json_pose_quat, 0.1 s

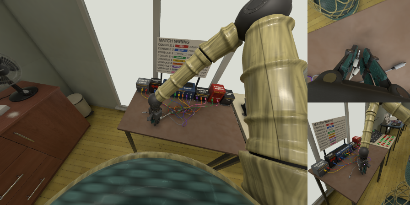R 539 18 33, -1 -1 -100, 71 70 -1, 19. Base. Camera 129 4 697, 67 4 -74, 6 -100 0
{"arm": {"position": [0.539, 0.018, 0.033], "rotation": [0.001, -0.385, -0.923, 0.005], "gripper": 0.019}, "base": [0.000, 0.000, 0.000]}

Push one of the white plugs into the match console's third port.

{"arm": {"position": [0.539, 0.018, 0.022]}}
